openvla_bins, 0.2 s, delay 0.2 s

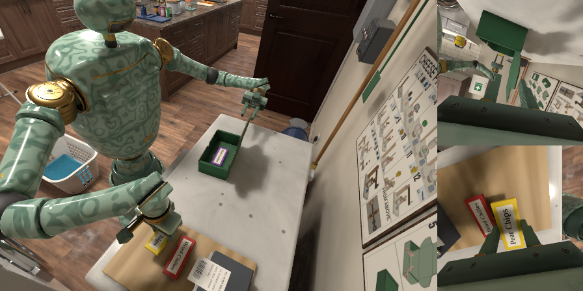R -157 249 571, -6 71 70, -88 -37 30, 44. L 132 -136 898, -39 78 -48, 92 38 -12, 37. Base. Camera 656, 7 -71 -70

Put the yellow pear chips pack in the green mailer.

149 99 152 129 125 124 97 128 128 128 128 128 128 85 128 128 128
